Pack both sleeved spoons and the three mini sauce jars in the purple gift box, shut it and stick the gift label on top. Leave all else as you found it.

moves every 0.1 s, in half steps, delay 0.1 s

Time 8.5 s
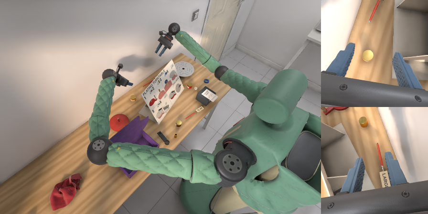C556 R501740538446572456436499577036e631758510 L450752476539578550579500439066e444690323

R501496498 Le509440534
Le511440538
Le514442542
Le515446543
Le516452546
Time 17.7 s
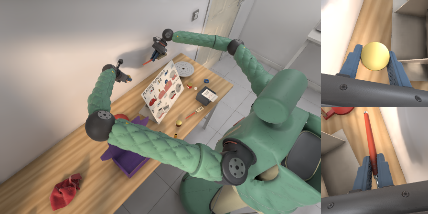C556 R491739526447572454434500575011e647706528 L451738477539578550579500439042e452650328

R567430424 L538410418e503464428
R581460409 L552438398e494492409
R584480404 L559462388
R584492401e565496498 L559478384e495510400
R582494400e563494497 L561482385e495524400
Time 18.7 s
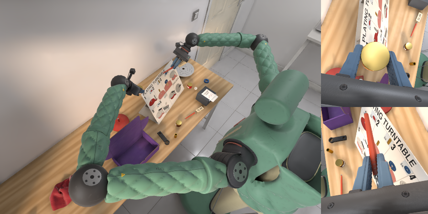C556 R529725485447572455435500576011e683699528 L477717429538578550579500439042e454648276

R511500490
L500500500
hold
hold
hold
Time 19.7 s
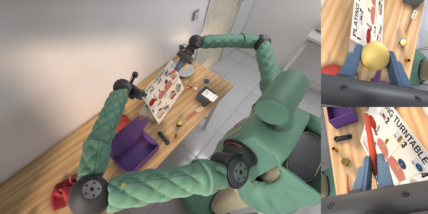C556 R532725481448572454434500575011e686699527 L480716424539578550579500439042e455649272

hold
B499501500
B493505500
B483511500
B473518500
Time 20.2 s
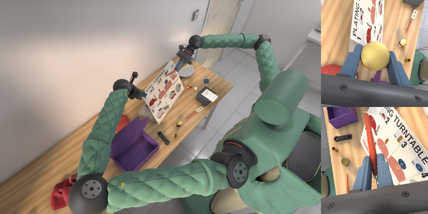C556 R533725480448572454434501575011e687699523 L480717423539578549579499439042e456649267

B464523500
B455529500
B450533500
B446535499
B444536499
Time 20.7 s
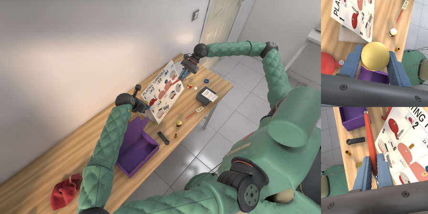C556 R539724456448572454434500575011e692698503 L486716399539578550579500439042e461650246

B445536500
R500498500 B449534501
B455530500
B461525500
B470519500
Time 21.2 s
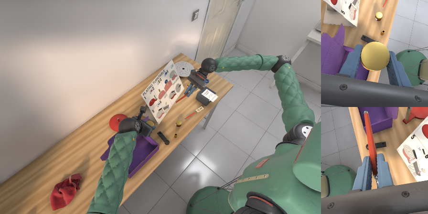C556 R547724421447572454434500575011e701699466 L494716365539578550579500438042e469650212

B480513500
B491506500
hold
hold
hold
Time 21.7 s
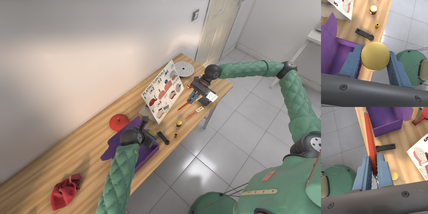C556 R549725414448572454434500575011e702699460 L496717358539578549579500439042e471649206

hold
hold
hold
hold
hold
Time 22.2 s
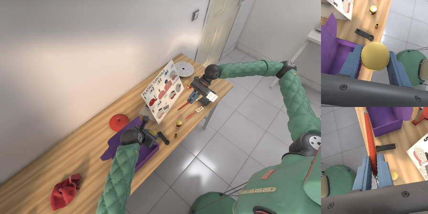C556 R549724414447572454434500575011e702699460 L497716357539578550579500438042e471649205

hold
hold
R502498497 L502498497
R503504495e489512502 L503504495e496512514
R502514497e489524502 L503514495e496522514
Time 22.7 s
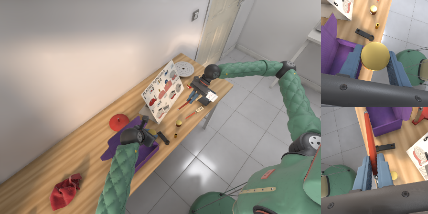C556 R549725414448572454434500575011e702699460 L496717357539578549579500438042e471649205

R501526498e489536502 L501526498e495534516
R500536500e489544502 L500536500e495542516
R501546498e489550502 L500546500e495550516
R503554499e490556501 L501554498e493554515
R504548498e490550501 L502548497e493550515
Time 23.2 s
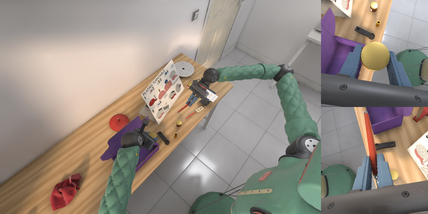C556 R549733414448572454434500575011e702707460 L496725357539578549579500438042e471658205

R502538497e489544502 L504538498e494542513
R502532497e489540502 L504534498e496540514
R501538498e487546501 L502538497e496546514
R501540498e489548502 L501540498e496548514
R501542498e489550502 L501540498e496548514
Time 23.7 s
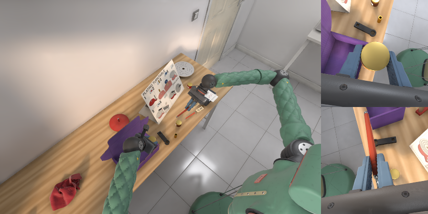C556 R549746414448572454434500575011e702719460 L496737357539578549579500438042e471669205

R501544498e489550502 L501542498e496550514
R501542498e489550502 L501542498e494550513
R501538498e489548502 L502540497e496546514
R501540498e490548501 L502540497e496546514
R504542498e490548501 L502542497e496548514
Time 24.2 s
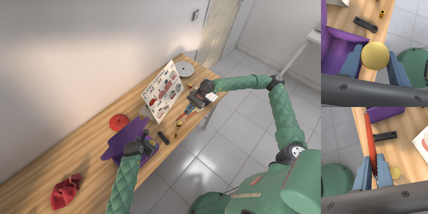C556 R549757414448572454434500575011e702730460 L496749357539578549579500438042e471681205

R502540497e490548501 L501540498e496548514
R501540498e489548502 L501540498e496548514
R501544498e489550502 L501542498e496548514
R501542498e490550501 L501542498e496548514
R501542498e490550501 L503542499e496548514
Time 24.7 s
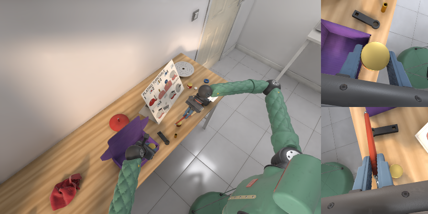C556 R549769414448572454434500575011e702742460 L496761357539578549579500438042e471693205

R501536498e490548501 L503536499e497546512
R503532499e489546502 L501532498e498546511
R503522499e489536502 L501522498e496536510
R501510498 L501510498e495520511
L502500497
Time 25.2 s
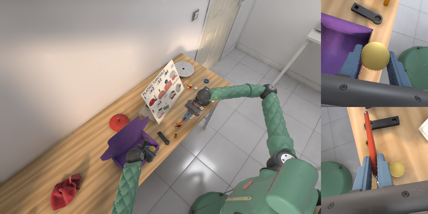C556 R549779414448572454434500575011e702753460 L496771357539578549579500439042e471704205

hold
hold
hold
L488502500500484500500e494516501
L474506500500468500500e495520492
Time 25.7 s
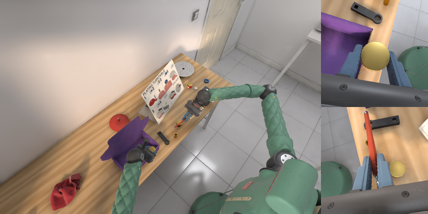C556 R549780414448572454434500575011e702754460 L496771357538578550579500439042e471705204

L463508498500454500500e498520485
L459508498500448500500e498518485
L456510498502444501500e498520489
L452510498502442501500e496518495
L454510497500442500500e495510504
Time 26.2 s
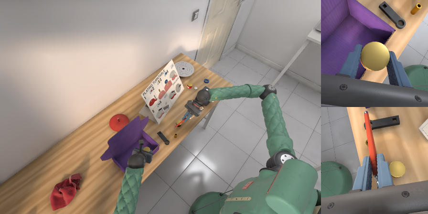C556 R549779414448572454434500575011e702754460 L486774357516578561597500475042e471709199

L452508498500442500500e493512512
L453510496500442500500e493506519
L454510494500442500500
L454508494499442502500
L455508493499442502500
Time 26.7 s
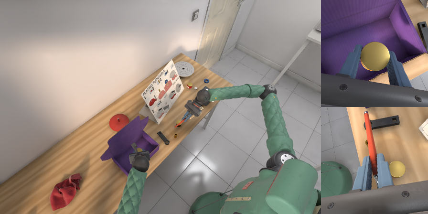C556 R549780414448572454434500575011e702754460 L472778357481578560595499531042e470710200

L456510491500442500500e492488547
L454510490502444501500e492486550
L457508489500444500500e492486554
L461508490500448500500e491488556
L468506491499456502500
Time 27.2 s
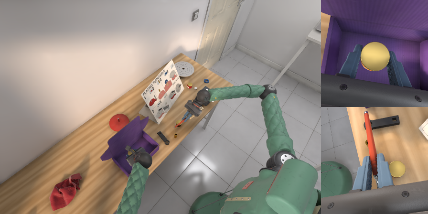C556 R549780414448572454434500575011e702754460 L461780355456578545571499571042e469708208

L477504492499468502500
L489502495500482500500
hold
hold
hold
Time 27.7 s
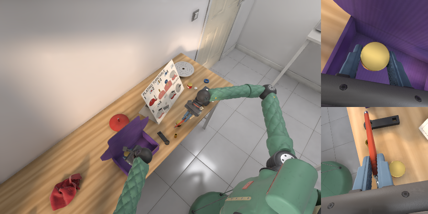C556 R549780414448572454434500575011e702754460 L456782354446578533551500586042e468706214

hold
L499498497
L498500499
hold
hold
hold
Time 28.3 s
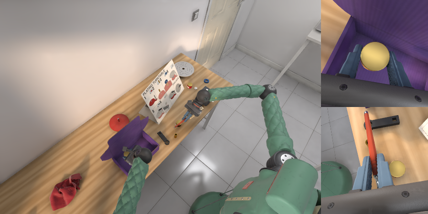C556 R549780414448572454434500575011e702754460 L456782354446578533552500586042e468707214

L489524507
L474552514
L467570519e479552537
L467568519e480556532
L473564516e483548534
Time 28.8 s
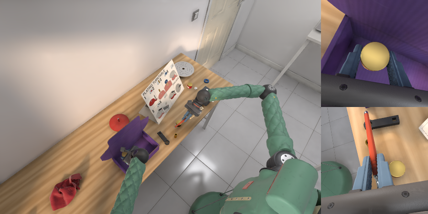C556 R549780414448572454434500575011e702754460 L450794357446578532551500586042e466712218

L481556512e487536532
L490546505e491528530
L497534501e493520522
L501516498
L501504498
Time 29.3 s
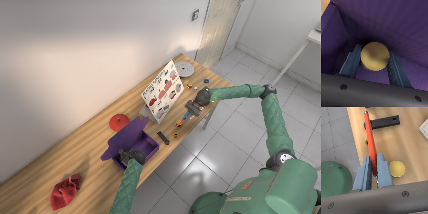C556 R549780414448572454434500575011e702754460 L446807359446578533551500586042e463721223

hold
hold
L501498498
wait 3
R475498480 L501498498500500500510
R445498460500498500500 L501492498500500500509
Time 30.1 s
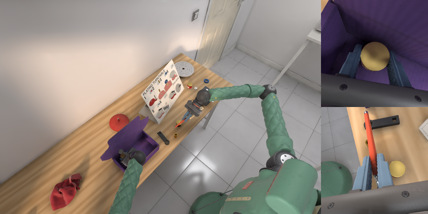C556 R549780414447572454434500575011e702754460 L446807359446578533552500586042e463721223

R418500443500496500500 L506464494
R406500438e380500510 L515430488e506476490
R404498435502498501500e376498505 L531406477e512460477
R403496432502496501500e371500499 L544396468500502500500e515462469
R403498432e371504494 L540402452502510501500e517478440
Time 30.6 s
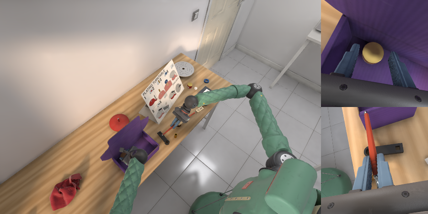C556 R526780399449572453432500573011e677754463 L450793357446578533552500586051e465716219

R401500432500498500500e371504487 L527412434505520503500e522498402
R402500434500496500500e375504480 L511428415508530505500e530522370
R401498432e376502476 L502438404509536508500
R402498434502498501500e377502470 L498442402509538508500
R405498437502498501500e380502465 L500444403510540506500
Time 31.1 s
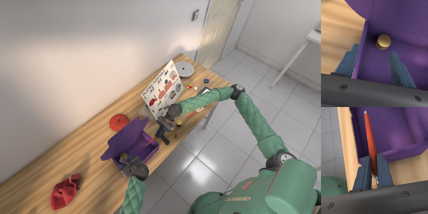C556 R500781381451572451430501571011e645753459 L455773337452573549570498571051e473718188

R402500438499496502500e382506458 L500442403510540506500e561586363
R406498438 L502446404509540508500e564582380
R410498441501498503500 L501444408509538508500
R413502443502498501500 L503450409509536508500
R428498452 L502456426508530505500
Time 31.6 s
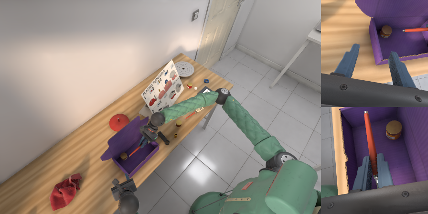C556 R472782363452572450427500569011e612752446 L454758309470564571592499539051e494745148

R449496465499498502500 L503468447507522504500
R474496486 L504480474502514504500
L504490493
R503496502
hold
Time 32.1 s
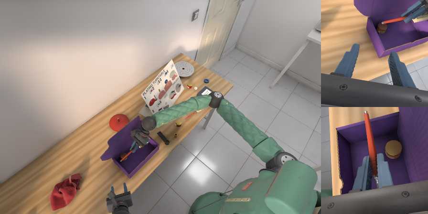C556 R464782358452571449427500568011e604753442 L454754302477562575596500529051e499751142

hold
hold
R503496502
R504498505
R502498504
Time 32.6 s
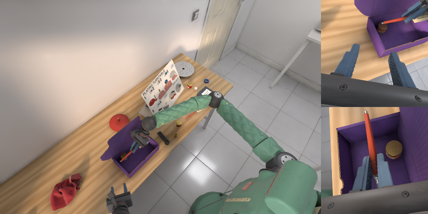C556 R464782358452572449427500568011e604753442 L454754301477562575596500529051e500751142

hold
hold
hold
R506526499
R507556497
R507572497
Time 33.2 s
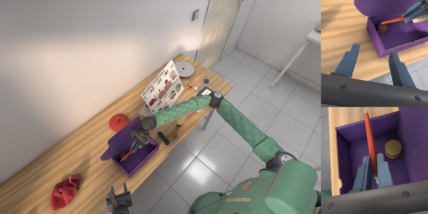C556 R464786358453572449427500568011e605756442 L454754301477562575596500529051e499751142

R508570498 L503496502
R508570498
R506562499
R504544498e489522491
R503530499e491516492
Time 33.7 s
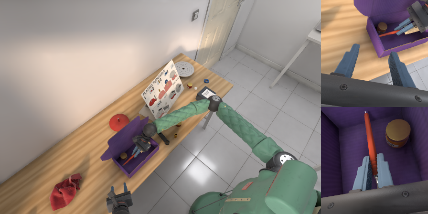C556 R465804358452571449427500568011e606765441 L454754301477562575596500529051e499751142

R504514500
hold
hold
hold
R502498501500500500513 L519504522498500499515
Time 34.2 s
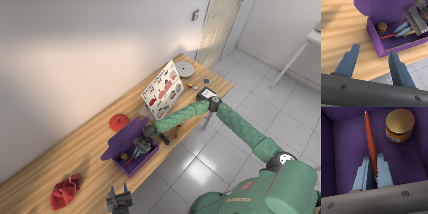C556 R465807357452572449427500568011e606766441 L454754301477562575596500529051e499751142

R502492501 L539512546498502499500
R502462501 L557518567496506500500
R504424500 L562522575496506500500
R506392502502502501500 L568522579496506500500
R515382507507504504500 L570524580496506500500e450432572
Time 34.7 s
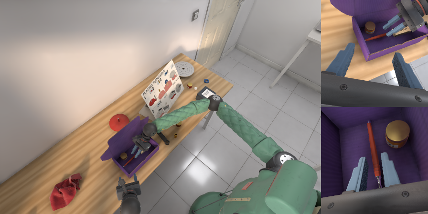C556 R465795358452572449427500569024e606759442 L467760318481564574597500525066e490740153

R547410527520514513500 L570524580496506500500e450428579
R580448553534522521500 L567522581496506500500e450434587
R599470572540528523500 L571524583496508500500e452434595
R602478581541528521500 L569524582496508500500
R599486584537528516500 L566524579496506500500
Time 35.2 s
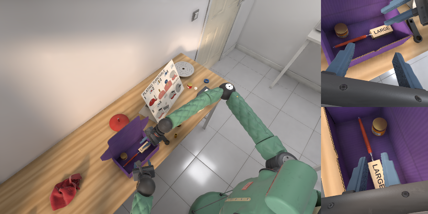C556 R485780372433572482444468577024e627737453 L485767340486568572598501519066e478722175

R595488589533526511500 L564526578496506500500e459452614
R594492595531526508500 L567526581496506500500e462454623
R593494599527524503500 L567522581496506500500e469456627
R594502598521520497500 L569524582496506500500e473464629
R594502595516518494500 L567522581496506500500e477472630
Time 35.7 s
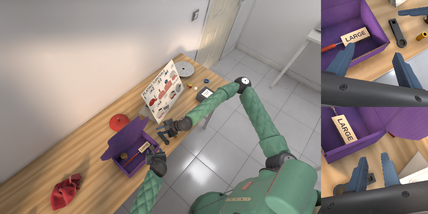C556 R506779395428568513463446576024e648734459 L500774359489571570599500515066e470712199

R598508593512516489500 L570524580496506500500e481478635
R598514588506512483500 L566524579496506500500e488484632
R602516581499510478500 L566524579496506500500e492490632
R608516580495508473500 L567526581496506500500e497494633
R610516577490502470500 L569524582497508501500e504496633
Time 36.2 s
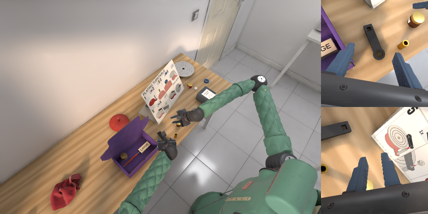C556 R532783419440576525464446577024e675732462 L517781381494574567600500509066e467706232

R609516574485500467500 L568524579496508500500e510500630
R608516573480496464500 L567524578496506500500e514504627
R608512573476494459500 L566524579496506500500e518508625
R601510569473492457500 L560524573498506499500e523510614
R593508566472490459500 L557522567498506499500e525514606
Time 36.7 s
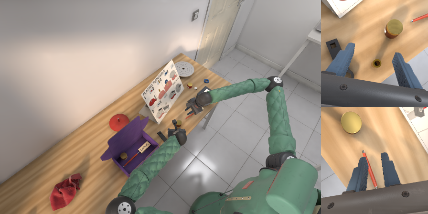C556 R563788441471596507447478582024e704731459 L536789405498577564600500502066e471704271

R573504553476492466500 L545516552498504499500e521512582
R555500540482494472500 L535510539498504499500
R529498518491496485500 L519504519
R508496503 L505498503500500500500
hold
